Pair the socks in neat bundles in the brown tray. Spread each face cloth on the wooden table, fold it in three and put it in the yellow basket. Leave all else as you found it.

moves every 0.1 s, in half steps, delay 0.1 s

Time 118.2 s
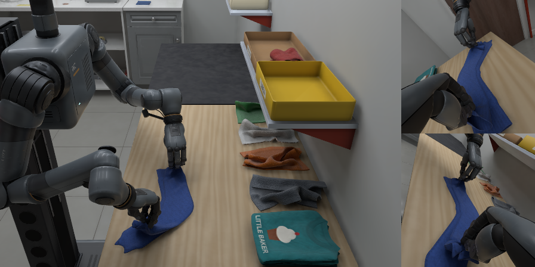C531 R460686436501600501567499574000t515549619i524552624m506556625r487548621e367662443 L479685504501600498477502597000t517450618i524446624m506444624r487450621e423658598

R488520501e475488493 L491520504
R488518501e476488490 L489518505
R488518501502500499500e476488490 L489518505
R489516498e478488494 L490514507
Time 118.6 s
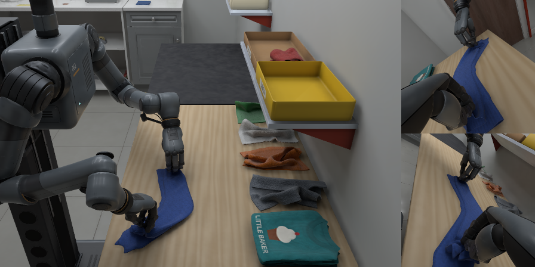C531 R458690436501600502567498574000t515549619i524552624m506556625r487548621e362659442 L476690505501600498477502597000t517450618i524446624m506444624r487450621e420659599

R489514498502500499500 L490514507499500498500
R489512498 L492512506497500500500
R490508500 L494508505
R494506499502500499500 L495504504
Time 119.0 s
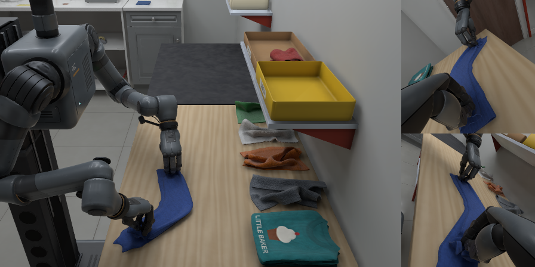C531 R455693436502600502567497574000t515550619i524552624m506556625r487548621e359658442 L475692506501600497477503597000t517450618i524446624m506444624r487450621e417659601

hold
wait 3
R498500501
hold
L500502500
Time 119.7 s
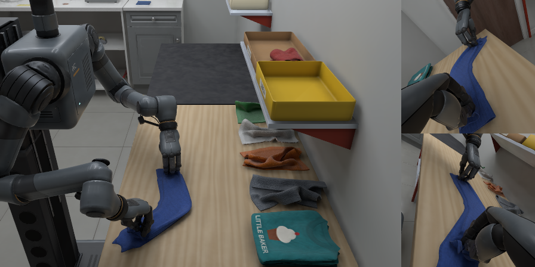C531 R455693436502600503567496574000t515550619i524552624m506556625r487548621e359658443 L474692507501600497477503597000t517450618i524446624m506444624r487450621e417659601

Rt506523487i498481490 Lt505479489m500511495
R499500498t504514493i499487494m500491495r500503500 L498502504t503488494i499513494m500508497r500498500
R496500495t502498501i500498499m500497498r499507500 L497502507t501505502i500502498m500501499r499493500
R495500494t501485504i501507500m500503499r499508500 L497502507t500515505i500495500m500497500r499492500
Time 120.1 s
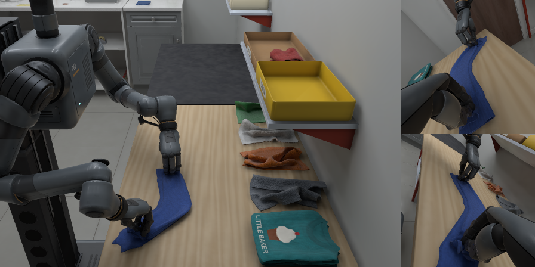C531 R455693435502600503567496574000t515549619i524553624m506556625r487550621e358658443 L474693507501600497477503597000t517450619i524445624m506444624r487449621e417659601

R494500495t502485504i500505500m500502499r499507500 L497502507t500517505r499493500
R495500496t502482504i501508501m500507500r499508500 L500502507t500521505i500495501m500494500r499493500
R496500495t501493502i500504501m500503501r500505500 L500502507t500510502r500496500
R496500495t500494500i501506500m500505500r499506500 L497502507t500505500i501494500m500493500r500495500
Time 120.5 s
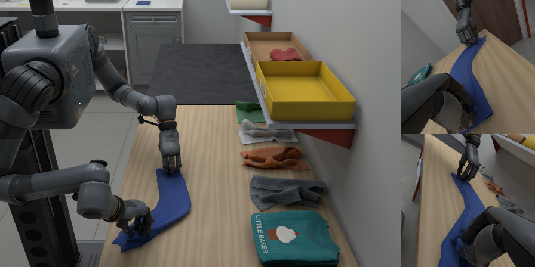C531 R454693434502600503567496574013t517532624i525560625m506561624r486560621e358657442 L474693509501600497477503597015t517470624i525439625m506439624r486439621e416659603

R496500495t500498500i500503500m500502500r500503500 L497502507
R496500495t500496500i501505500m500505500r500505500 L497502507t500504500i501493500m500493501r500495500
R495502494t500498500i500502500m500502500r500503500 L497502507t500504500r500497500
R494502495t500495500i500505500m500505500r500505500 L497500507t500506500i501493500m500493500r500495500
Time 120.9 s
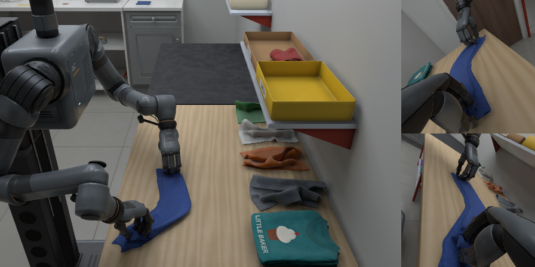C531 R453693433502600503567496574019t517529624i525564625m506565625r486565621e357657442 L474693510501600497477503597022t517472624i525433624m506433624r486434621e415659604

R495500496t500498500i500502500m500502500r500502500 L499502506t500503500m500494500
R496500495t500494500i501506500m500506500r500505500 L499502506t500504500i501493500m500493500r500496500
R496500495t500497500i500503500m500503500r500502500 L499502506t500504500i501494500m500494500r500496500
R496500495t500494500i501506500m500506500r499506500 L499502506t500504500i501494500m500494500r500496500
